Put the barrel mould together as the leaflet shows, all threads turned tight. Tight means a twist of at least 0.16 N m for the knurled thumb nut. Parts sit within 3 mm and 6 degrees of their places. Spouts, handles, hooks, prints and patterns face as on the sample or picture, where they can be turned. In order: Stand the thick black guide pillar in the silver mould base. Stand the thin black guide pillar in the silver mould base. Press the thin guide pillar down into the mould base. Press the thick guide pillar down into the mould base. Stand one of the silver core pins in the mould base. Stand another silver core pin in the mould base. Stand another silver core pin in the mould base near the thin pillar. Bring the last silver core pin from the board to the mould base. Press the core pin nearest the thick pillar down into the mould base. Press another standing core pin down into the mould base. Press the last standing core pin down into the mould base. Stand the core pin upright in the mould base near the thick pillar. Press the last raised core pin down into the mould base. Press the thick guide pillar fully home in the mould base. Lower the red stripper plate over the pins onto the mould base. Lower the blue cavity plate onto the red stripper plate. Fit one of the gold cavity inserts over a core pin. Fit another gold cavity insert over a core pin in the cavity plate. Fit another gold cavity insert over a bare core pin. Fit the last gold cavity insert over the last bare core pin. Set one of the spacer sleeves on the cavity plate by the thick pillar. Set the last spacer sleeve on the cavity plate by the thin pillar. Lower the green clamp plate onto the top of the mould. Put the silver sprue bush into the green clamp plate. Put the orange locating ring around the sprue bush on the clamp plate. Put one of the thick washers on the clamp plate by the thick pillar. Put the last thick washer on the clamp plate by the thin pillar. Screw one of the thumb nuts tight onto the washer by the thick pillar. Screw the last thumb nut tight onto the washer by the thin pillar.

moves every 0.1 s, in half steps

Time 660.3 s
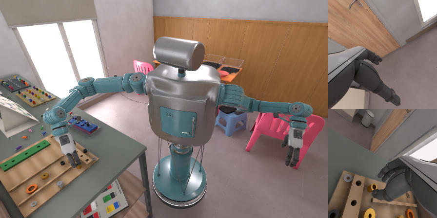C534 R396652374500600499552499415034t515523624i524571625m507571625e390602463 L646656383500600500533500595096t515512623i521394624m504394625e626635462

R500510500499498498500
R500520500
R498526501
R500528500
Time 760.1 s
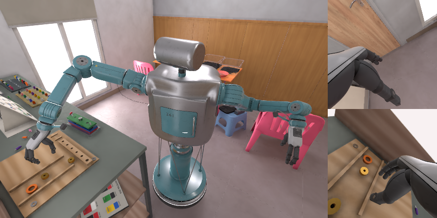C534 R360648373500600500437500423053t515513625i524580625m507581625e394571460 L647656385500600500531500595096t515512623i521394624m504394625e626635464

R489506402500506500500
R490508394498506501500
R491516398498506501500
R491522411
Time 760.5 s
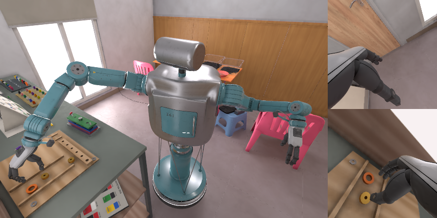C534 R358650352500600500433501426053t515513625i524580625m507581625e397571435 L647656385500600500531500595096t515512623i521394624m504394625e626635464

R494528440500502500500
R497530466498502501500
R498520486
hold
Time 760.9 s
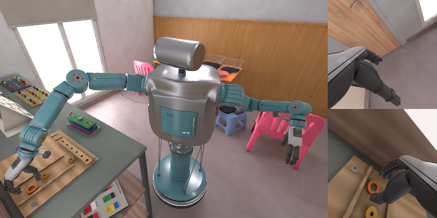C534 R358655346500600500432500426053t515513625i524580625m507581625e399577425 L647656385500600500531500595096t515512623i521394624m504394625e626635464

hold
hold
R498510501
R497522503
R498528501501502502500
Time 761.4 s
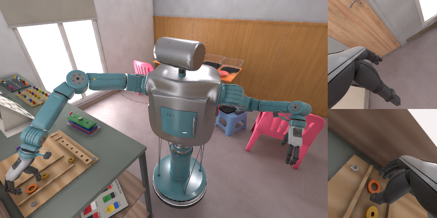C534 R358657346500600500432500426053t515513625i524580625m507581625e399578425 L647656385500600500531500595096t515512623i521394624m504394625e626635464

R500526500
R500522500
R500516500
R500508500
